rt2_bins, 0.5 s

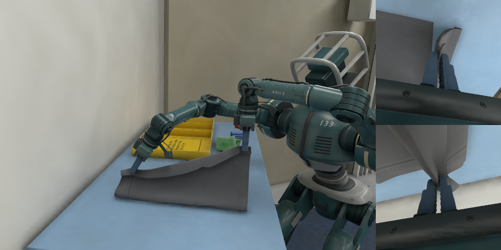R 688 -348 98, 36 -36 -86, 72 70 1, 8. L 401 -69 214, 0 0 -100, 72 70 0, 5. Base. Camera 1151 603 555, -58 -77 -26, -81 59 2

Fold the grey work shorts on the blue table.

0 128 128 128 128 128 128 242 128 128 128 128 128 128 246 82 83 128
